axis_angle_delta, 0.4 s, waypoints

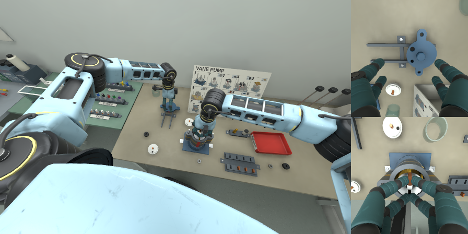R 396 5 932, 0 1 -100, 22 -98 -1, 0, tips 19 -7 130, 19 9 130, -19 5 130, -19 -5 130. L 543 233 883, 0 0 -100, 98 20 0, 88, tips 18 52 131, 19 -52 131, -19 -53 131, -19 52 131. Base. Head 21 57. Camera 120 27 1446, 51 20 -84, 37 -93 0

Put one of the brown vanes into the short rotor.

right position: -0.1 0.0 -0.8; rotation: 0.73 -0.17 0.66 0.2; gripper: 0.0; thumb: 0.0 1.3 -0.6; index: 0.0 -2.1 -1.1; middle: 0.0 -2.1 -1.2; ring: 0.0 2.1 -1.2
left position: 0.0 0.0 0.0; rotation: -0.03 0.72 0.69 0.8; gripper: 8.8; index: 0.0 0.0 0.0; middle: 0.0 0.0 0.0; ring: 0.0 0.0 0.0
base: 0.0 0.0 0.0
